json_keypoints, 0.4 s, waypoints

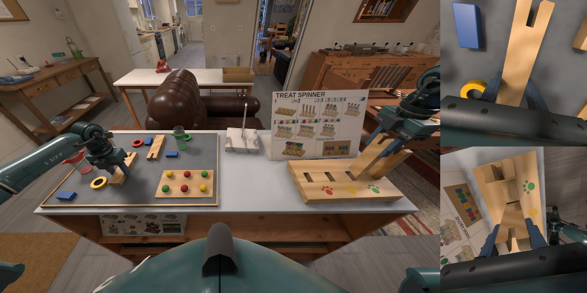R 457 -507 1027, 0 0 -100, -100 -3 0, 44. L 485 407 864, 2 -2 -100, 1 -100 2, 43. Base. Camera 113 0 1347, 74 0 -67, 0 -100 0
{"right": {"points": [457.7, -507.6, 1147.4, 489.3, -506.1, 1027.4, 425.6, -508.1, 1027.5]}, "left": {"points": [482.5, 409.3, 983.9, 485.6, 375.7, 864.5, 484.7, 439.0, 863.4]}, "base": [0.0, 0.0, 0.000]}

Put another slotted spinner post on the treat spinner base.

{"right": {"points": [457.5, -507.6, 1125.4, 484.4, -506.0, 1005.4, 430.6, -508.2, 1005.4]}, "left": {"points": [482.2, 409.1, 984.3, 485.2, 380.3, 864.8, 484.5, 433.6, 863.9]}}
